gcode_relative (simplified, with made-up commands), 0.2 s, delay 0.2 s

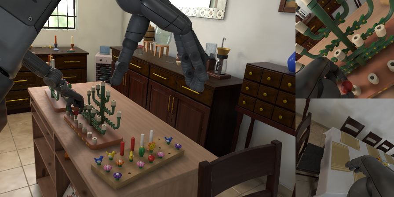R 438 -319 535, 0 0 -100, 100 0 0, 96, tips 15 -12 123, 21 106 124, 4 106 125, -13 107 122, -28 104 102. L 242 591 87, 0 1 -100, -90 -43 0, 13, tips 16 -28 124, 15 -66 125, 6 -45 63, -10 -43 56, -22 -42 51. Base. Camera 352 -688 637, 19 92 -34, 98 -17 8

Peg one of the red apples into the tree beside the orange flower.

T2 G91 G1 X-0.1 Y0.1 Z-5.1 A0.0 B0.0 C0.0 S0.0
T2 M100 (thumb) -1.3 0.0 -0.1
